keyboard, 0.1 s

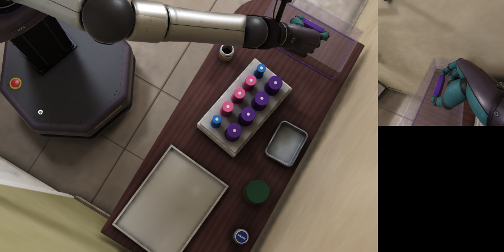R 321 1294 490, 35 74 57, 85 0 -52, 34, tips 14 13 124, 15 82 125, 6 44 68, -10 40 60, -21 40 54. Base. Camera 1463, 0 98 17, 100 0 0

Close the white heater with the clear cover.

> a5 r9 s5 e4 x15 middle 0 0 -1 ring 0 1 -1
